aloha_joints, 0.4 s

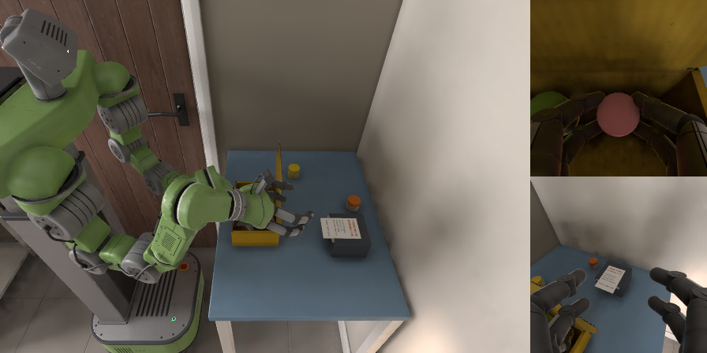R joints 18 4 89 64 81 -124 117, 600 -210 321, 80 37 -47, 42 -91 0, 70, tips 18 -43 147, 18 43 147, -18 43 147, -18 -43 147. L joints -38 -17 69 74 12 -109 153, 547 -38 34, 68 -2 -73, -4 -100 0, 26, tips 19 20 146, 18 -22 146, -18 -24 147, -18 24 146. Torso joints 534. Base. Camera 520 -649 852, 2 71 -70, 100 -1 2
[-0.660, -0.295, 1.211, 1.296, 0.202, -1.901, 2.668, 0.21, 0.019, 0.020, 0.146, 0.018, -0.022, 0.146, -0.018, -0.024, 0.147, -0.018, 0.024, 0.146, 0.320, 0.072, 1.545, 1.110, 1.419, -2.168, 2.044, 0.55, 0.018, -0.043, 0.147, 0.018, 0.043, 0.147, -0.018, 0.043, 0.147, -0.018, -0.043, 0.147, 0.534, 0.000, 0.000, 0.000]

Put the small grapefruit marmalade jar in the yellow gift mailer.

[-0.660, -0.294, 1.215, 1.295, 0.204, -1.906, 2.668, 0.23, 0.019, 0.021, 0.146, 0.018, -0.023, 0.146, -0.018, -0.026, 0.147, -0.018, 0.025, 0.146, 0.319, 0.073, 1.545, 1.109, 1.419, -2.169, 2.045, 0.55, 0.018, -0.043, 0.147, 0.018, 0.043, 0.147, -0.018, 0.043, 0.147, -0.018, -0.043, 0.147, 0.534, 0.000, 0.000, 0.000]
